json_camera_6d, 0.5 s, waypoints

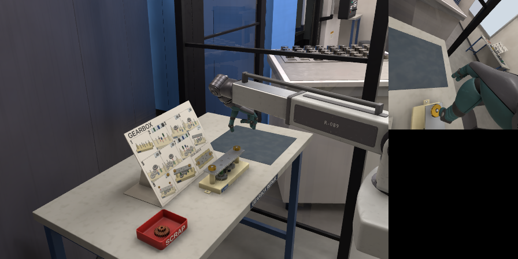R 206 -9 1538, 3 92 38, 95 -14 28, 79, tips 15 0 122, 24 94 122, 6 95 123, -9 32 78, -18 32 70. Base. Camera 778, -3 -92 -39
{"arm": {"position": [0.206, -0.009, 1.538], "rotation": [-0.312, -0.355, 0.881, 0.950, -0.144, 0.278], "gripper": 0.079, "thumb": [0.015, 0.000, 0.122], "index": [0.024, 0.094, 0.122], "middle": [0.006, 0.095, 0.123], "ring": [-0.009, 0.032, 0.078], "little": [-0.018, 0.032, 0.070]}, "base": [0.000, 0.000, 0.000]}

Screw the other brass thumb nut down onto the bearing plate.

{"arm": {"position": [0.249, -0.077, 1.555], "rotation": [-0.917, -0.128, 0.378, 0.398, -0.367, 0.840], "gripper": 0.080, "thumb": [0.015, 0.001, 0.122], "index": [0.024, 0.094, 0.122], "middle": [0.006, 0.095, 0.123], "ring": [-0.009, 0.031, 0.077], "little": [-0.018, 0.032, 0.071]}, "base": [0.000, 0.000, 0.000]}
